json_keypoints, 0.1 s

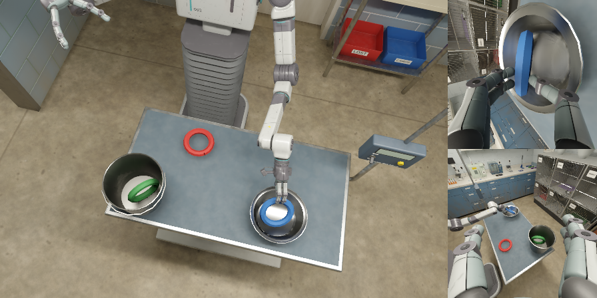R 550 -285 673, 46 79 -41, 87 -49 4, 126, tips 0 -75 146, 12 74 147, -12 74 147. L 737 439 122, 72 19 -67, -65 -17 -74, 22, tips 0 19 144, 12 -20 147, -12 -20 146. Camera 1160 231 1445, -40 -4 -91, -22 97 5
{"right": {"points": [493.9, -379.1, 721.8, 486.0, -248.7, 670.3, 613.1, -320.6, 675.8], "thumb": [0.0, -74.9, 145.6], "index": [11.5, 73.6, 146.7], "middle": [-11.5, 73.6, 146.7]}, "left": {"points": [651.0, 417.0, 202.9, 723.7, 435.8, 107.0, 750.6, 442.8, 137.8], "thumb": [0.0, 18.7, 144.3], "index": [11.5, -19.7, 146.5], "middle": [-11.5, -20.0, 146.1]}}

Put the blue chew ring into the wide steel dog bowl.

{"right": {"points": [493.3, -379.9, 721.8, 485.4, -249.3, 670.5, 612.4, -321.3, 675.9]}, "left": {"points": [650.6, 416.7, 191.7, 728.4, 436.7, 101.5, 745.6, 441.2, 121.3], "thumb": [0.0, -8.3, 131.2], "index": [11.5, 6.2, 135.6], "middle": [-11.5, 3.2, 136.9]}}
